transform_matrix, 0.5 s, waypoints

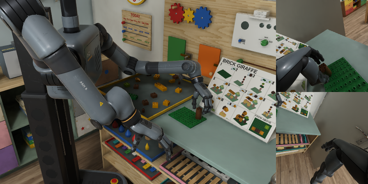R 395 -315 889, 0 0 -100, 100 0 0, 96, tips 17 -13 122, 29 106 123, 6 107 125, -18 107 121. L 615 177 764, -10 -14 -98, -71 70 -3, 50, tips 17 -13 123, 27 -80 124, 6 -80 124, -13 -42 63. Base. Camera 438 -987 1464, -11 88 -47, 99 12 -1
right matrix: 0.000 1.000 0.000 0.395 1.000 0.000 0.000 -0.315 0.000 0.000 -1.000 0.889; gripper: 0.096; thumb: 0.017 -0.013 0.122; index: 0.029 0.106 0.123; middle: 0.006 0.107 0.125; ring: -0.018 0.107 0.121
left matrix: -0.695 -0.712 -0.103 0.615 -0.698 0.702 -0.141 0.177 0.173 -0.026 -0.985 0.764; gripper: 0.050; thumb: 0.017 -0.013 0.123; index: 0.027 -0.080 0.124; middle: 0.006 -0.080 0.124; ring: -0.013 -0.042 0.063
base: 0.000 0.000 0.000

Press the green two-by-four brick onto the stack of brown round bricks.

left matrix: -0.695 -0.712 -0.103 0.615 -0.698 0.702 -0.142 0.177 0.173 -0.027 -0.985 0.773; gripper: 0.051; index: 0.026 -0.080 0.124; ring: -0.013 -0.040 0.066
